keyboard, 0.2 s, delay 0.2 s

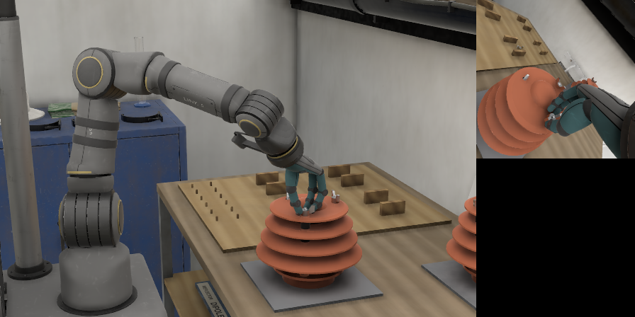R 112 462 1254, -1 100 0, 84 1 54, 12, tips 10 27 104, 20 51 105, 5 53 105. Base. Camera 628, 0 28 96, 100 1 0

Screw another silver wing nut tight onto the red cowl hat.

> e16 x12 thumb 1 2 0
